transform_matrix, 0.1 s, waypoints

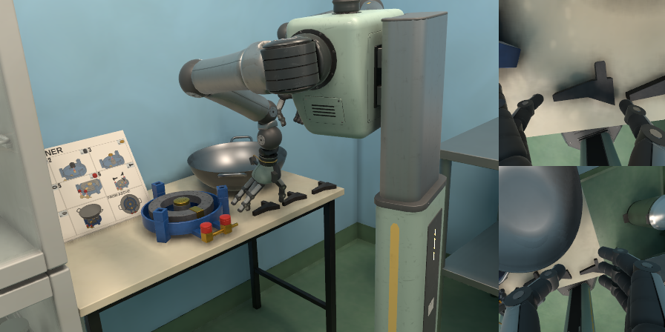R 459 -406 235, 1 -1 -100, -49 -87 1, 46, tips 0 -32 145, 23 31 146, 0 31 147, -23 31 146. L 393 -107 37, 18 -6 -98, -46 -89 -3, 108, tips 0 63 145, 23 -103 129, 0 -62 147, -23 -103 129. Base. Camera -466 1138 684, 56 -76 -32, -82 -57 -7
right matrix: 0.873 -0.488 0.005 0.459 -0.487 -0.873 -0.014 -0.406 0.011 0.009 -1.000 0.235; gripper: 0.046; thumb: 0.000 -0.032 0.145; index: 0.023 0.031 0.146; middle: 0.000 0.031 0.147; ring: -0.023 0.031 0.146
left matrix: 0.872 -0.457 0.177 0.393 -0.454 -0.889 -0.058 -0.107 0.184 -0.030 -0.982 0.037; gripper: 0.108; thumb: 0.000 0.063 0.145; index: 0.023 -0.103 0.129; middle: 0.000 -0.062 0.147; ring: -0.023 -0.103 0.129
base: 0.000 0.000 0.000

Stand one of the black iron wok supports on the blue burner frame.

right matrix: 0.873 -0.488 0.005 0.459 -0.487 -0.873 -0.013 -0.406 0.011 0.009 -1.000 0.235; gripper: 0.045; thumb: 0.000 -0.033 0.145; middle: 0.000 0.032 0.147
left matrix: 0.870 -0.460 0.180 0.393 -0.457 -0.887 -0.056 -0.107 0.185 -0.034 -0.982 0.013
